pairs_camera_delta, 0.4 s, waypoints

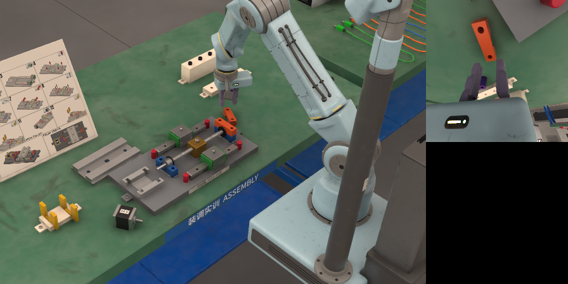R 32 -121 1990, -4 77 63, -95 16 -26, 27. Base. Camera 1217, 4 -77 -63

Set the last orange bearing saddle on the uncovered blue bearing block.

position x=+1 y=+27 z=+27 rotation rx=+0.1 ry=+0.7 rz=+0.6 grip=-1 | base forward=+0 left=+0 turn_left=+0.0
